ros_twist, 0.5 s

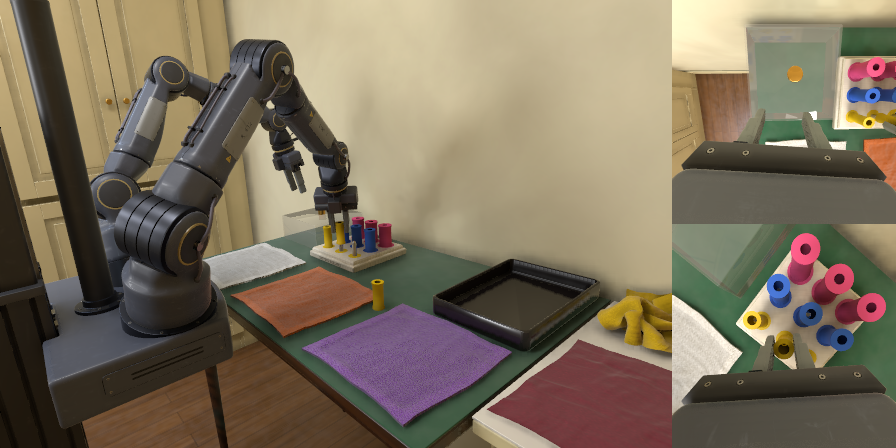R 567 8 97, 24 24 -94, 70 -72 0, 25. L 595 256 178, 26 -2 -97, -9 -100 0, 53. Base. Camera -96 -868 412, 57 77 -27, 79 -61 -7

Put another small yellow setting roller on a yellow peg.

right_twist: {linear: {x: 0.000, y: 0.000, z: -0.023}, angular: {x: 0.00, y: 0.00, z: 0.00}}
right_gripper: {position: 0.023}
left_twist: {linear: {x: 0.000, y: 0.000, z: 0.000}, angular: {x: 0.00, y: 0.00, z: 0.00}}
left_gripper: {position: 0.053}
cmd_vel: {linear: {x: 0.000, y: 0.000}, angular: {z: 0.000}}
